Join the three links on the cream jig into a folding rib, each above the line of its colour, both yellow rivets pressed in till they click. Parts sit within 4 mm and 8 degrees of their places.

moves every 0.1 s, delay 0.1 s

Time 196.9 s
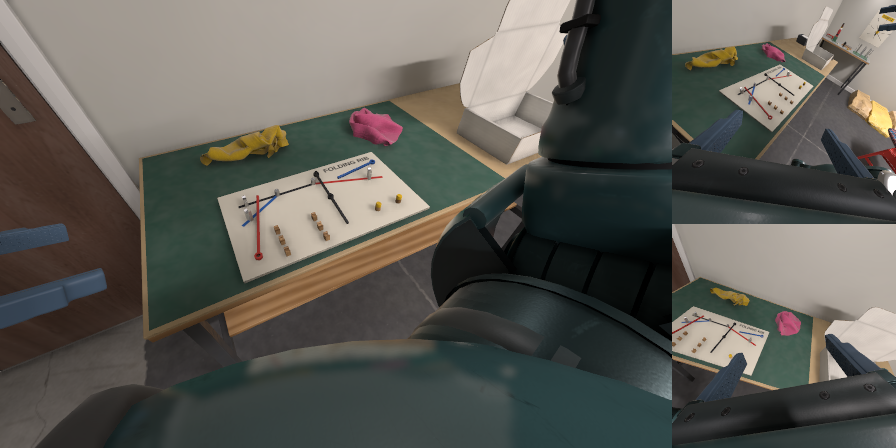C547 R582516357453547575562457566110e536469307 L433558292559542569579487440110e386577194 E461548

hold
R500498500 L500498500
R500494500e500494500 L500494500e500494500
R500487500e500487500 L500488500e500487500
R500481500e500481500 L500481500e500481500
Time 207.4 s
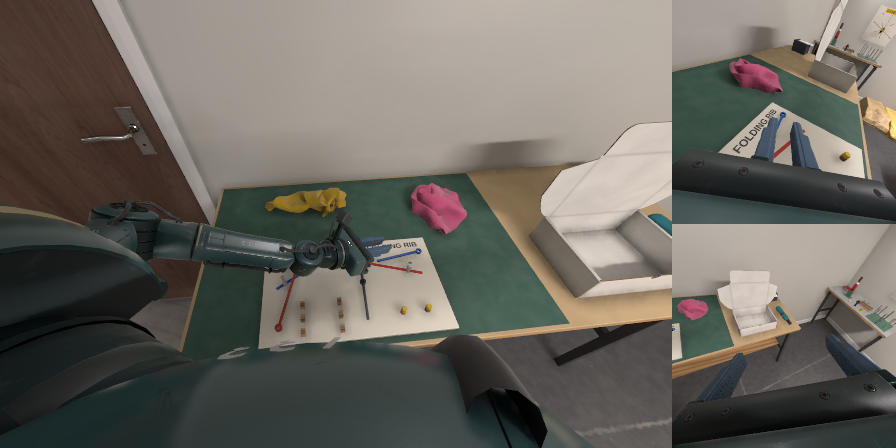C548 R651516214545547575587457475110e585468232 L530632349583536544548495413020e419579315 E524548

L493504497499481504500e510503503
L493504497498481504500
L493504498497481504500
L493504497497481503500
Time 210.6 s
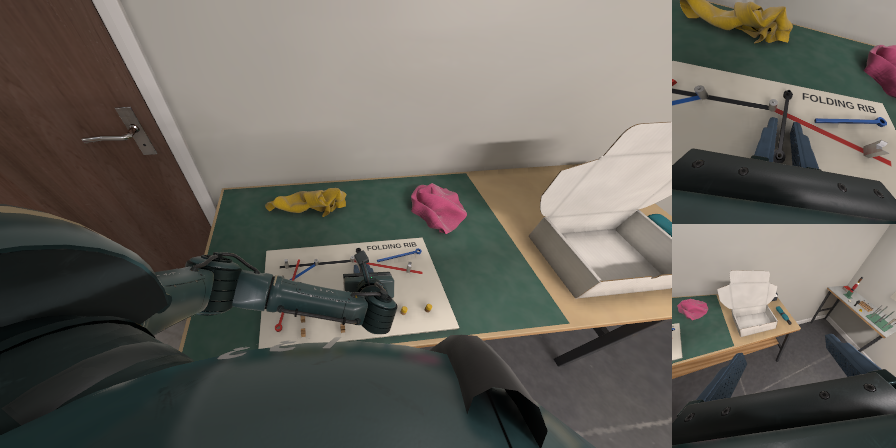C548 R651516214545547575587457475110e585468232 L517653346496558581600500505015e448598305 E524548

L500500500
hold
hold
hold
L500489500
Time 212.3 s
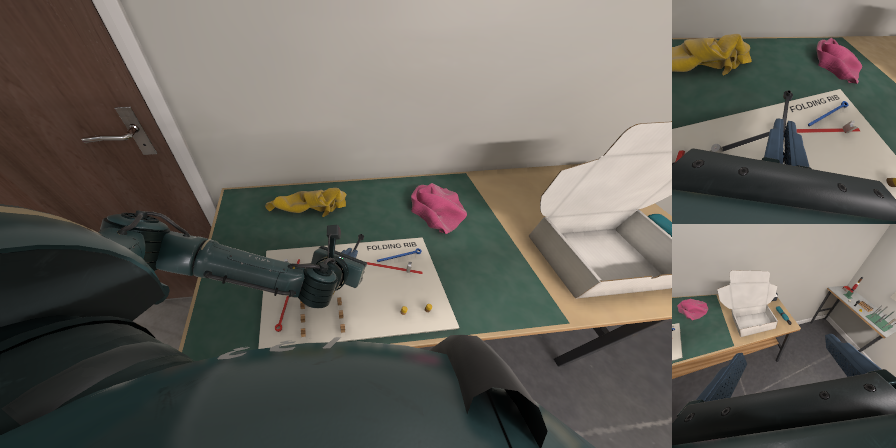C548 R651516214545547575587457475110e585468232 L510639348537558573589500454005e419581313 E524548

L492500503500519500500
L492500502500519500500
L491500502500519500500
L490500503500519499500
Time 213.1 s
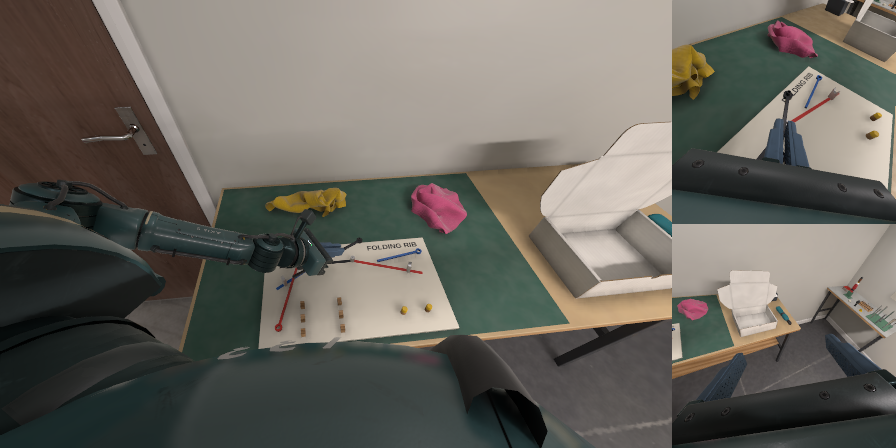C548 R651516214545547575587457475110e585468232 L502639350570557542552500414005e403566312 E524548

L491500502499519500500
L491500502500519500500
L491501502500518500500
L493503501500515500500
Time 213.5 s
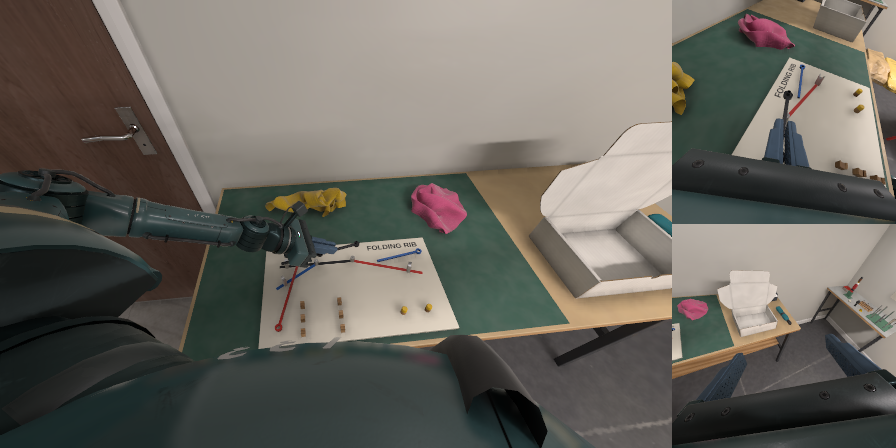C548 R651516214545547575587457475110e585468232 L499639351579557521526499404005e402562313 E524548

L496506501499511500500
L498512500
L499514500
L500510499
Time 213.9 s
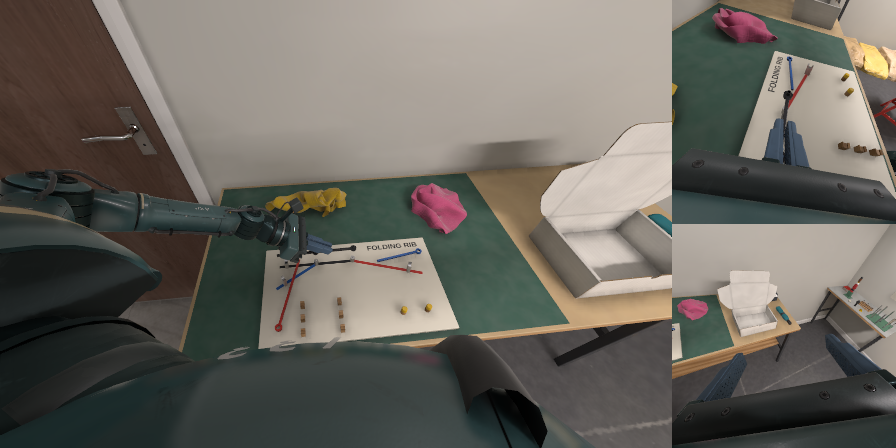C548 R651516214545547575587457475110e585468232 L496642352582557508510499401005e403564314 E524548

hold
hold
hold
L500503499500501500500
L500507498
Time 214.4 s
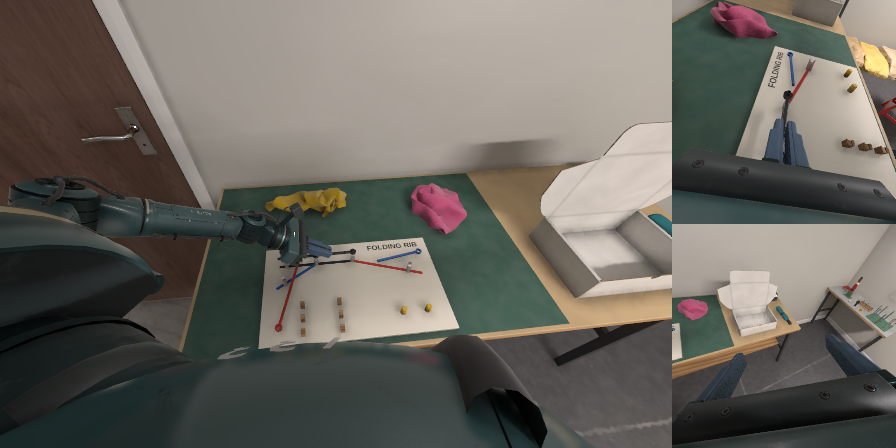C548 R651516214545547575587457475110e585468232 L496644351582557508510499401005e404565313 E524548

L500509498
L500509499500500501500
L500508500
L500508500
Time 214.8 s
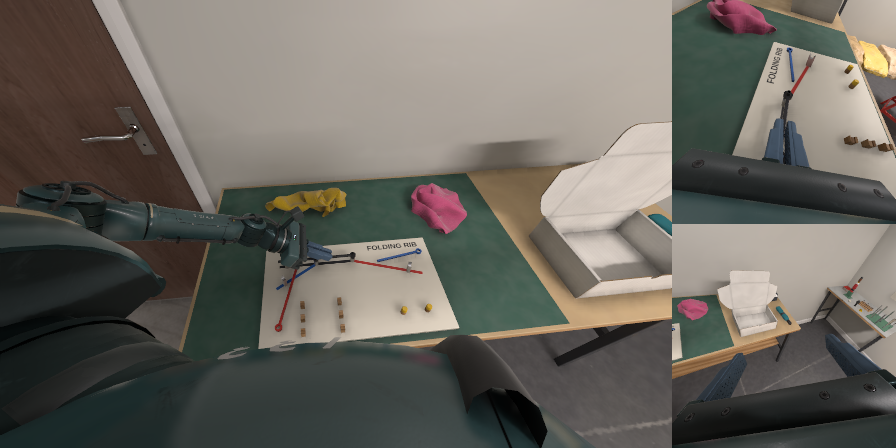C548 R651516214545547575587457475110e585468232 L496647351581558507509499400005e405568313 E524548

hold
hold
L500502500500500500500
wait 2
L500500500
hold
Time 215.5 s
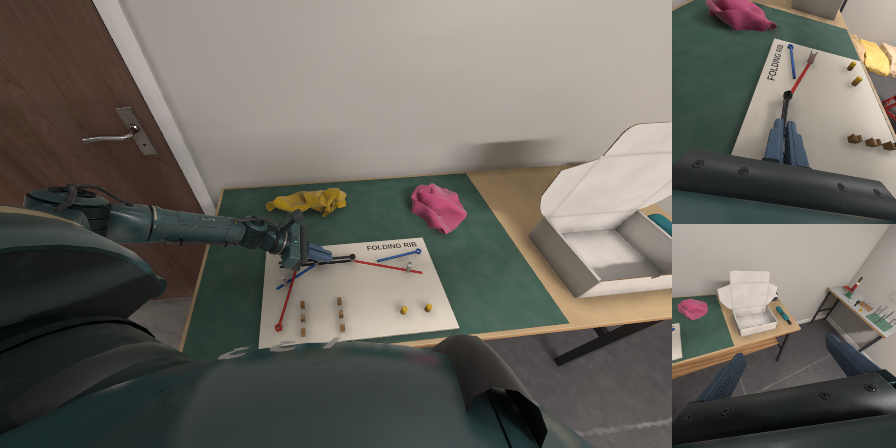C548 R651516214545547575587457475110e585468232 L496649351581558507509499400005e406569313 E524548

hold
hold
L500500500500500500512
hold
hold
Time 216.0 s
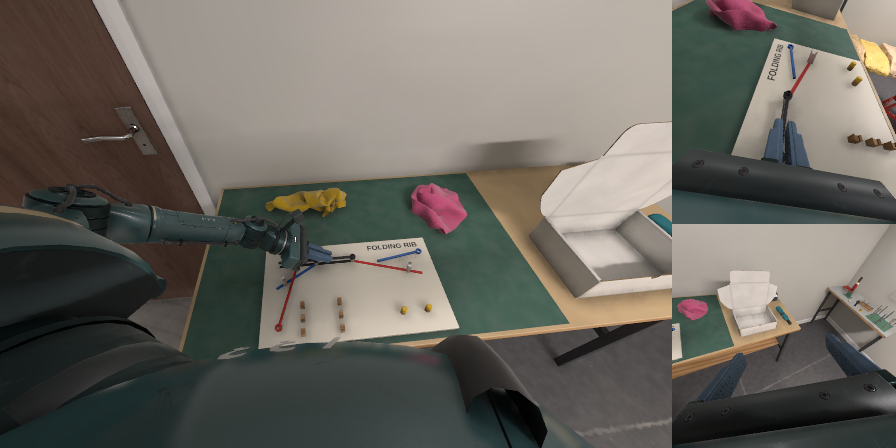C548 R651516214545547575587457475110e585468232 L496649351581558507509499400010e406569313 E524548

hold
hold
L500491500
L500481499500500500510
L494476491500495500500
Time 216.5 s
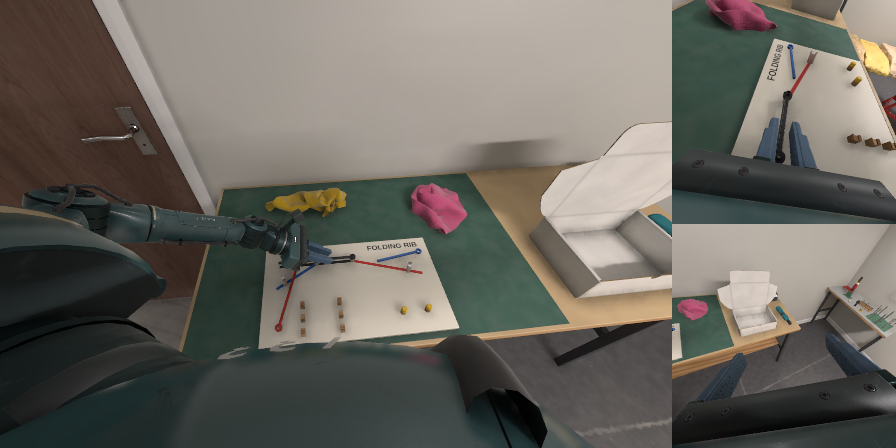C548 R651516214545547575587457475110e585468232 L496648351581558507509499400017e405568313 E524548

L487479480500490500500
L483487474500487500500
L484495475500487500500
L485500476500487500500
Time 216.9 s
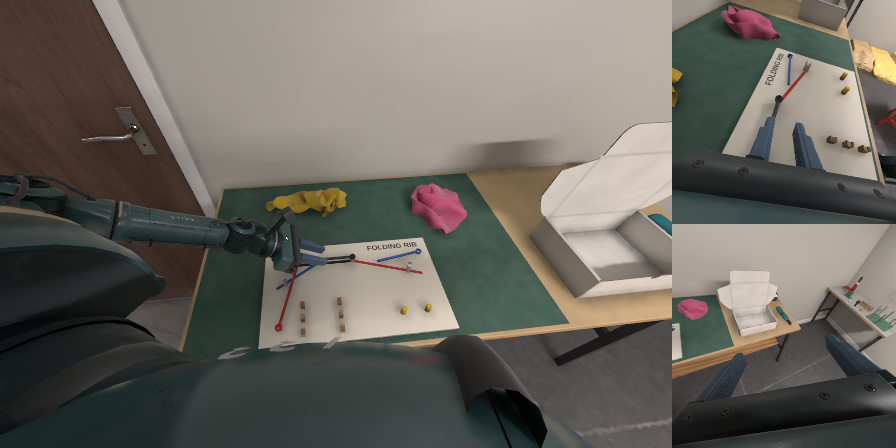C548 R651516214545547575587457475110e585468232 L492639344580558517521499402027e396561308 E524548

L485501476500488500500
L485501477500488500500
L484500478500488500500
L482501473500486500500e486500475
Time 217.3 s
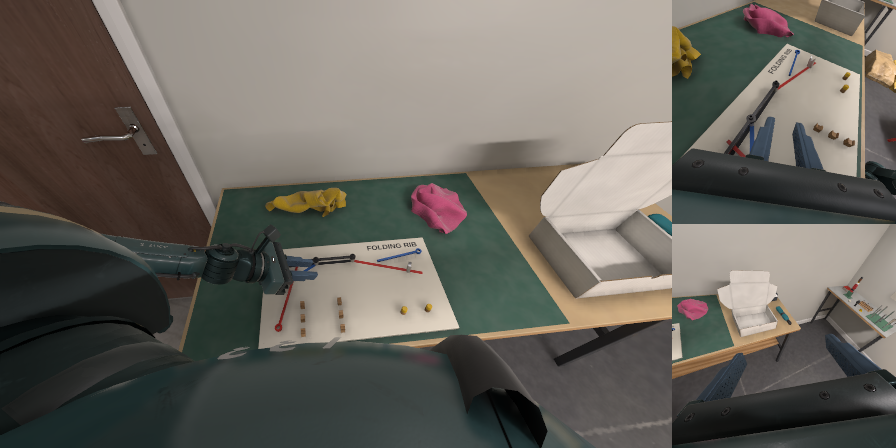C548 R651516214545547575587457475110e585468232 L486639334575558531539499408027e388562296 E524548

L479501468500484500500
L478500465500482500500
L477500463500481500500
L478500465500482500500e493501480
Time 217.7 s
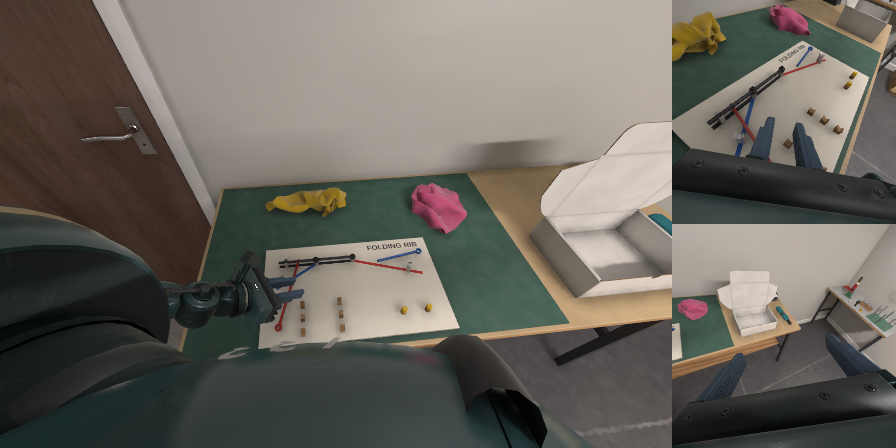C548 R651516214545547575587457475110e585468232 L477639322566558547559500419027e382561287 E524548

L480502469500484500500
L485507477500488500500
L491513486500493500500
L496518494
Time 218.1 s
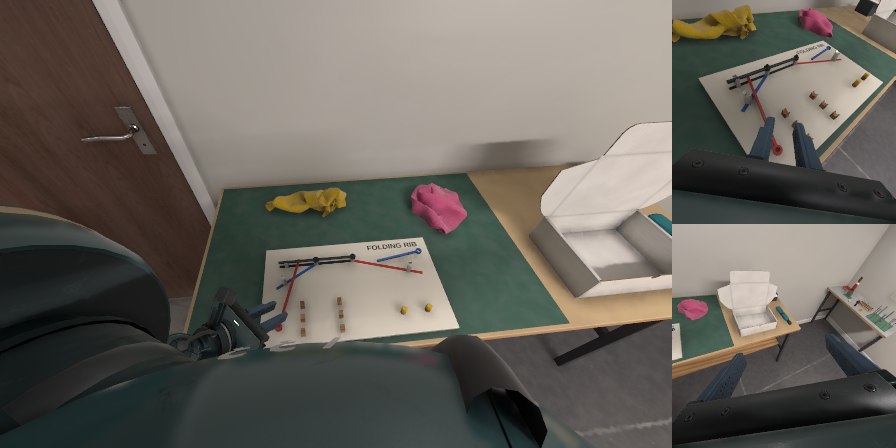C548 R651516214545547575587457475110e585468232 L469639309553558561576499435027e380562279 E524548

L499518498
L500513500
L500506500
hold
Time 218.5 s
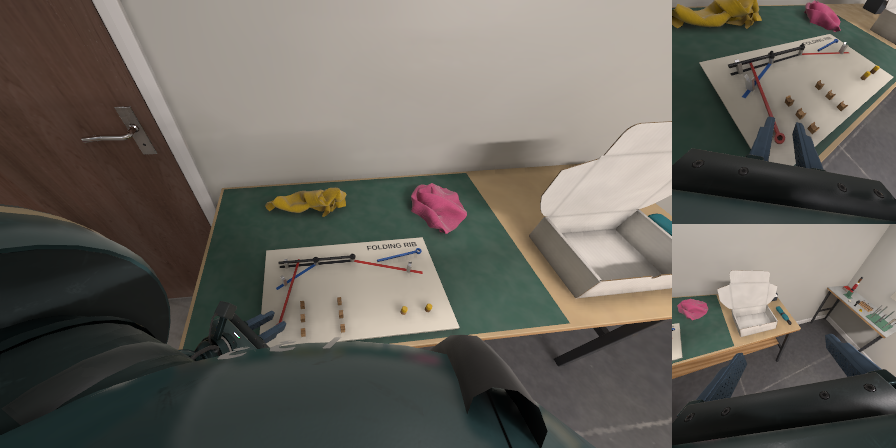C548 R651516214545547575587457475110e585468232 L468646307552558563577500436027e381567275 E524548

hold
L500502500
L500508500
L500514500
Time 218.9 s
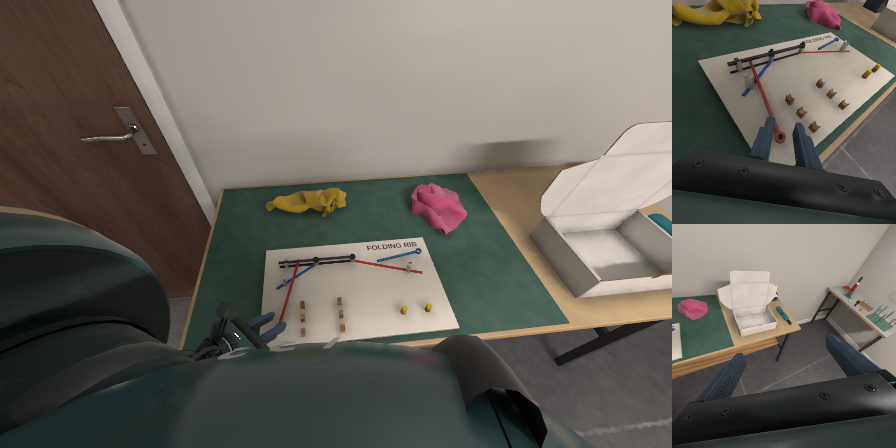C548 R651516214545547575587457475110e585468232 L468647307552558562577500436027e381568275 E524548

L500514500
L500510500
L500505500
L500502500
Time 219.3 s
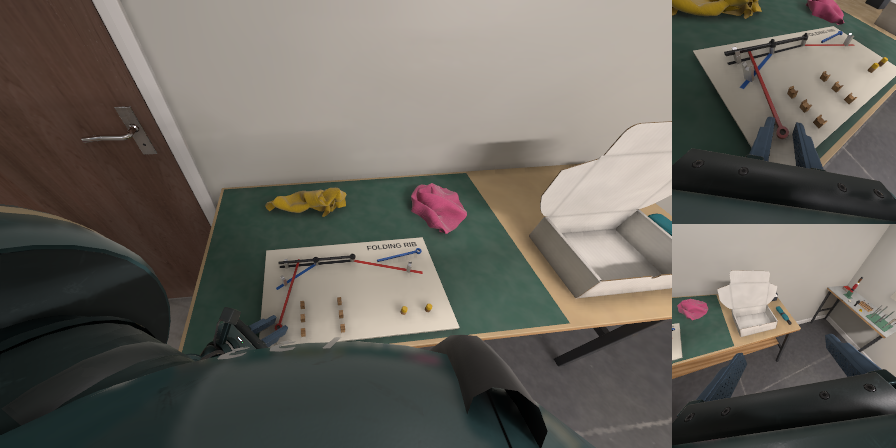C548 R651516214545547575587457475110e585468232 L468652307552558562577499436027e382571273 E524548

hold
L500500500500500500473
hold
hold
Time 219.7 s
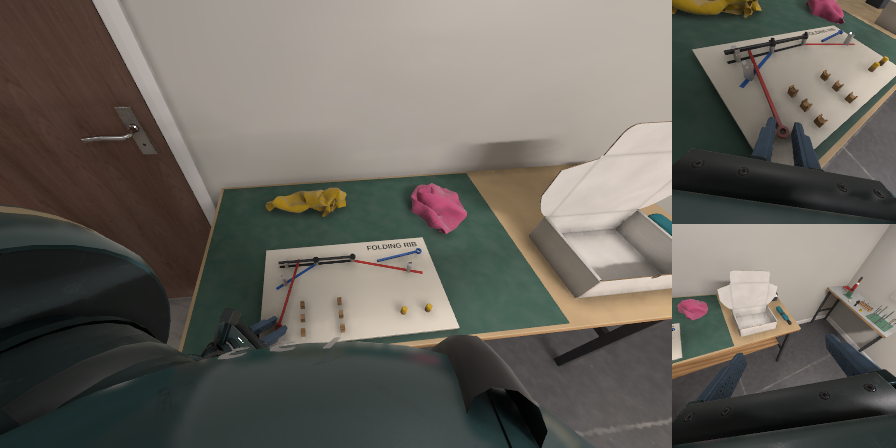C548 R651516214545547575587457475110e585468232 L468652307552558562577499436019e382572273 E524548

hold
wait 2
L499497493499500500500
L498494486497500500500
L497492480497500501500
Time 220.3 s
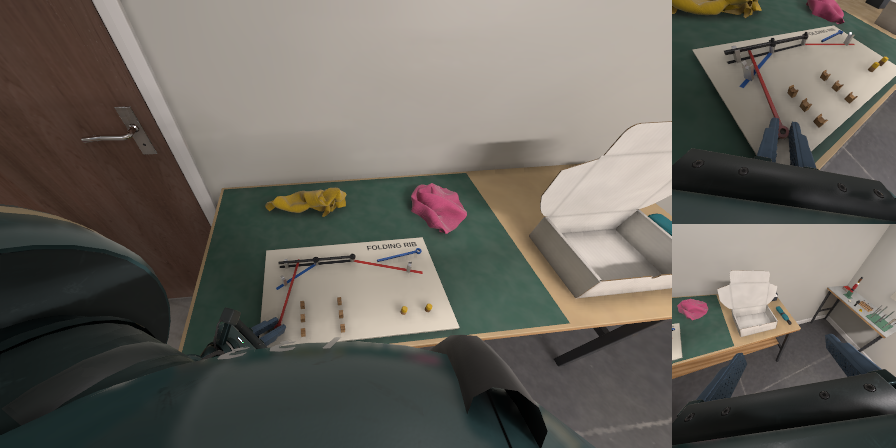C548 R651516214545547575587457475110e585468232 L468652306552559562577499436016e382571273 E524548

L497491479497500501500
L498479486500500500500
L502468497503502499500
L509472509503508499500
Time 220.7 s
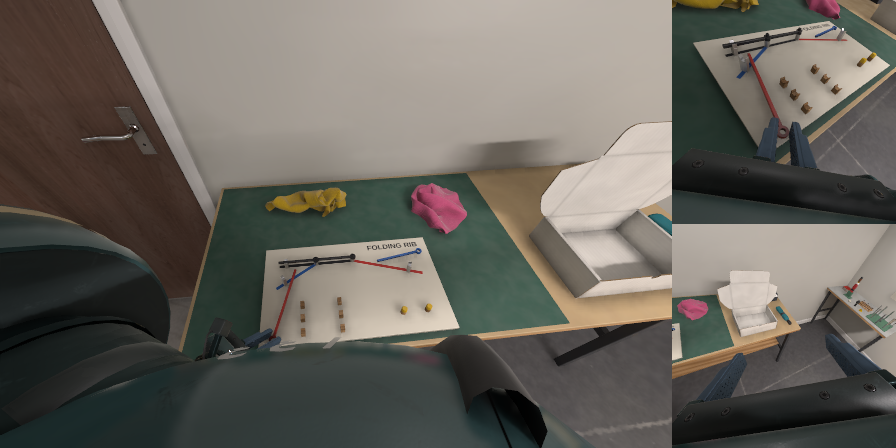C548 R651516214545547575587457475110e585468232 L467646299551561560577498436017e380566273 E524548

L515485518502515499500
L519494522501518500500
L519499522501519500500
L519499522501519500500
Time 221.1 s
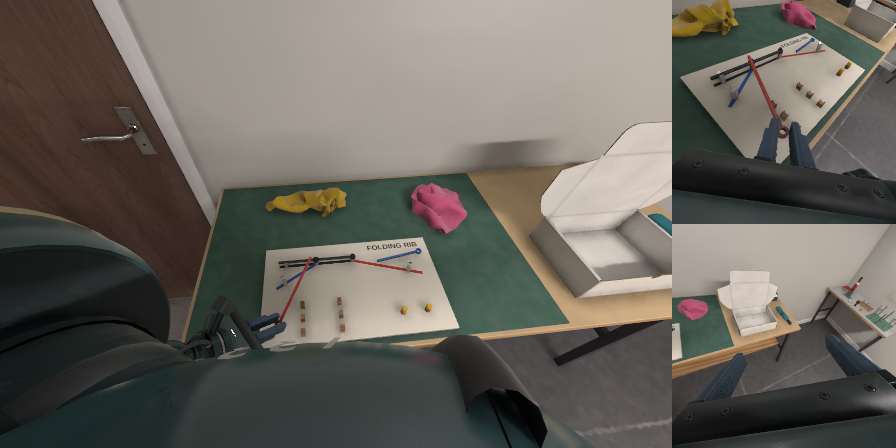C548 R651516214545547575587457475110e585468232 L472639305562559552565499424016e380560281 E524548

L518500522500519500500
L518501522500519500500
L518501521500518500500
L518500519500517500500
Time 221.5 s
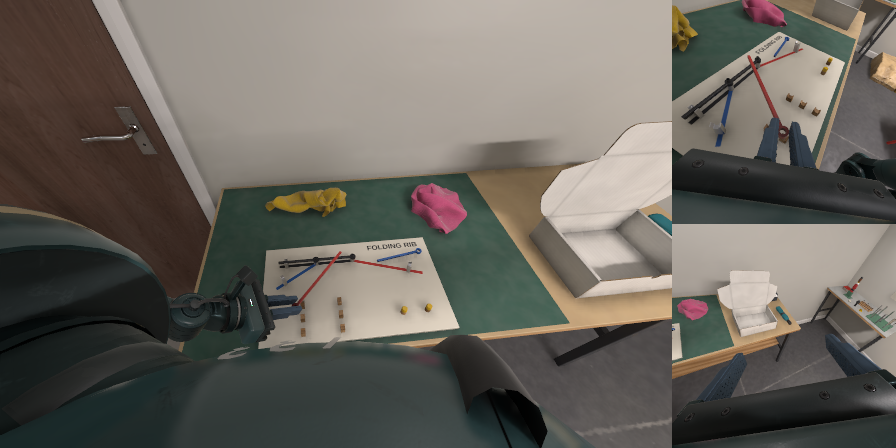C548 R651516214545547575587457475110e585468232 L480639314574558533541500409016e382560286 E524548

L516499518500515500500
L516499518500515500500
L517499520500517500500
L518499522500519500500
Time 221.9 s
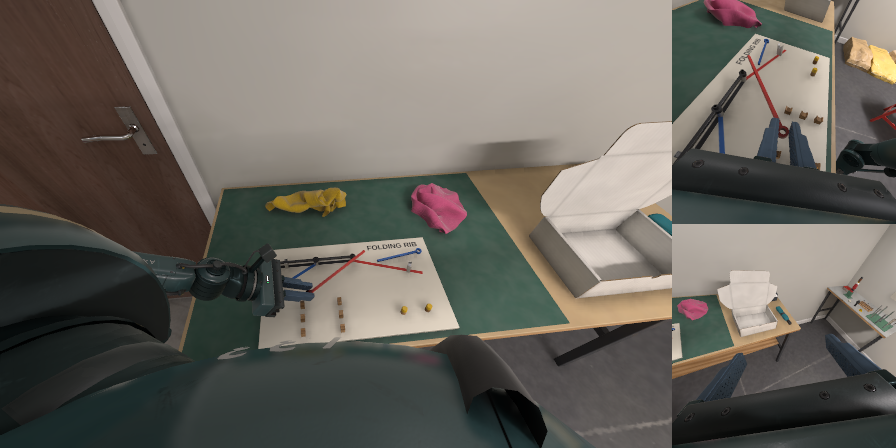C548 R651516214545547575587457475110e585468232 L487639321580558515519499402016e387560296 E524548

L518499522500519500500
L518499521500518500500
L518499521500518500500
L519499521500519500500
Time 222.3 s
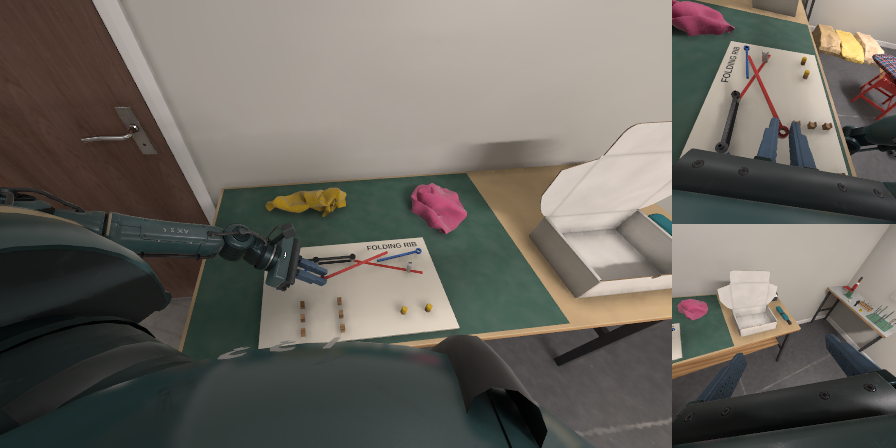C548 R651516214545547575587457475110e585468232 L495639330581558492491499400016e396564306 E524548

L519500522500519500500
L518501521500518500500
L518500521500518500500
L518500520500519500500
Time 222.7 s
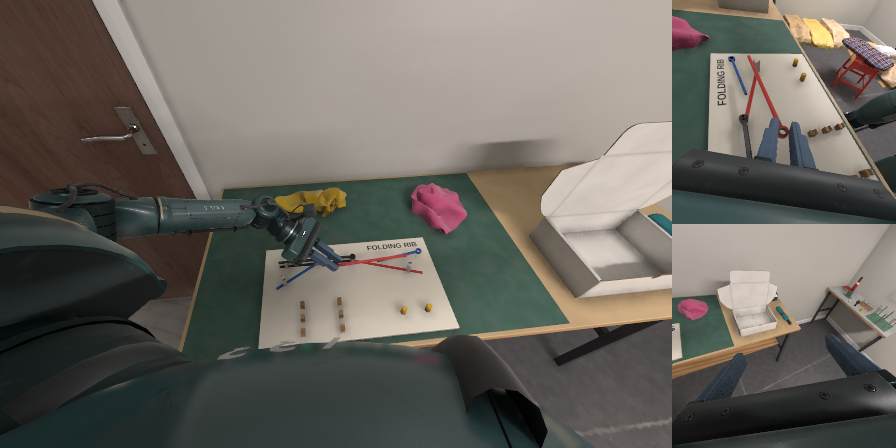C548 R651516214545547575587457475110e585468232 L502639340576558471464499407016e410570315 E524548

L518500521501519500500
L517501519500517500500
L514502516500514501500
L509505512500511501500
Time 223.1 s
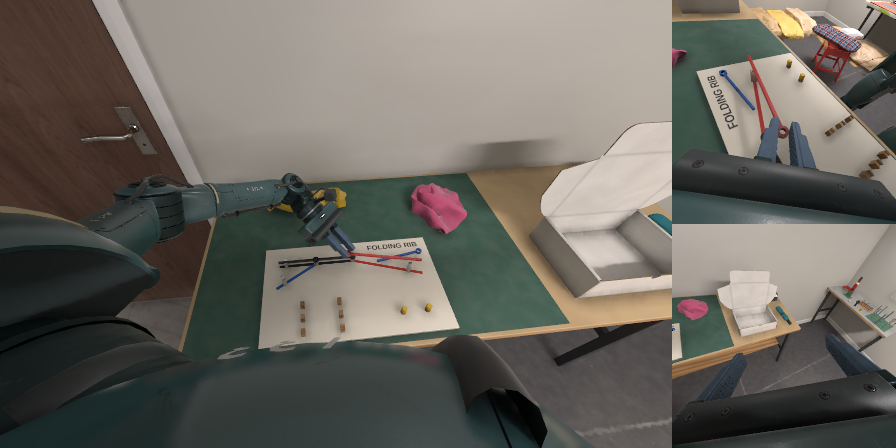C548 R651516214545547575587457475110e585468232 L510639348566557451441500419016e431574323 E524548

L504511507500506500500
L501512502
L500508500
hold
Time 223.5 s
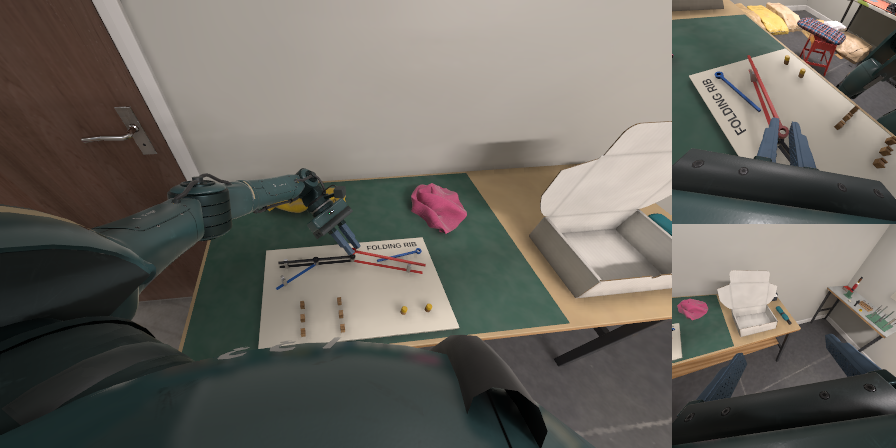C548 R651516214545548575587457475110e585468232 L512643351560557444432499426016e447575325 E524548

hold
hold
L499501501500501497500
L499503501499501494500
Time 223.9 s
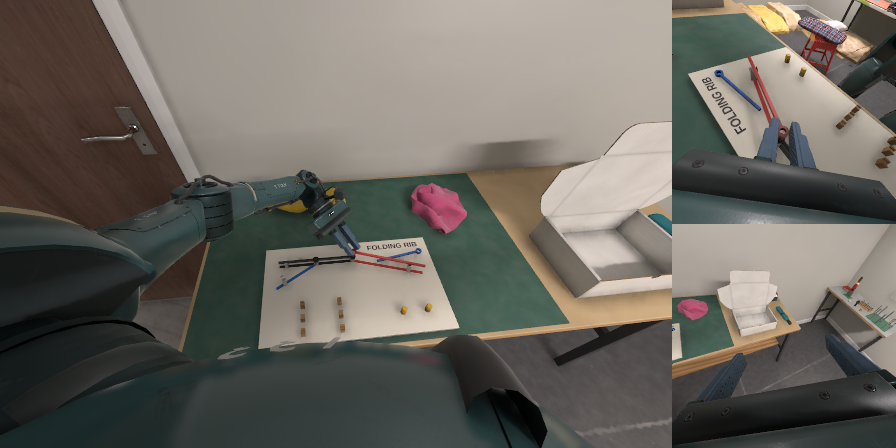C548 R651516214545547575587457475110e585468232 L512643352560557445433500426016e447576325 E524548

L500506500499501495500
L500508500
L500509500
L500509500
